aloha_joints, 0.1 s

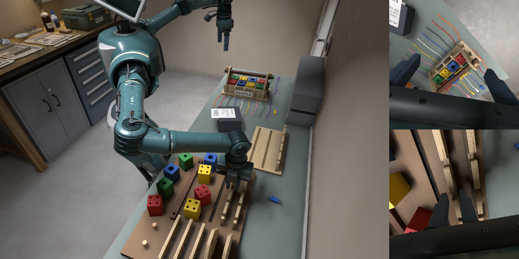R joints 102 94 -115 95 -92 77 -58, 340 -553 914, 0 0 -100, 86 -52 0, 20. L joints 110 28 -86 88 -73 103 -118, 468 110 1163, 0 0 -100, 0 100 0, 110. Torso joints 424. Base. Camera 149 -1024 1599, 11 76 -65, 99 -17 -3
[1.913, 0.493, -1.503, 1.534, -1.271, 1.806, -2.054, 1.00, 1.782, 1.645, -2.008, 1.660, -1.608, 1.348, -1.006, 0.18, 0.424, 0.000, 0.000, 0.000]

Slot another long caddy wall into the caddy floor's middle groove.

[1.913, 0.493, -1.503, 1.534, -1.271, 1.806, -2.054, 1.00, 1.742, 1.628, -2.037, 1.644, -1.604, 1.277, -1.006, 0.18, 0.424, 0.000, 0.000, 0.000]
